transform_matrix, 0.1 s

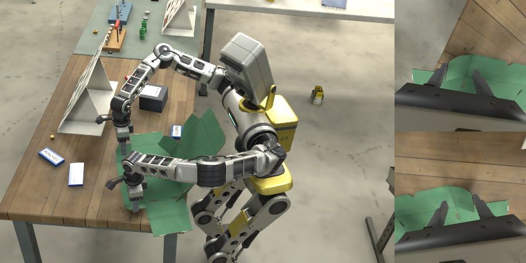R 510 -148 918, 0 5 -100, -1 -100 -5, 60. L 511 145 915, -1 -6 -100, 0 -100 6, 60. Base. Camera 671 1251 2199, -25 -72 -65, -96 26 7
right matrix: 1.000 -0.006 -0.001 0.510 -0.006 -0.999 0.052 -0.148 -0.001 -0.052 -0.999 0.918; gripper: 0.060
left matrix: 1.000 -0.004 -0.008 0.511 -0.004 -0.998 -0.056 0.145 -0.008 0.056 -0.998 0.915; gripper: 0.060
base: 0.000 0.000 0.000

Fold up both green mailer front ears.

right matrix: 0.993 -0.007 -0.117 0.508 0.007 -0.993 0.122 -0.157 -0.117 -0.122 -0.986 0.922; gripper: 0.059
left matrix: 0.994 -0.011 -0.113 0.509 -0.026 -0.991 -0.128 0.155 -0.111 0.130 -0.985 0.920
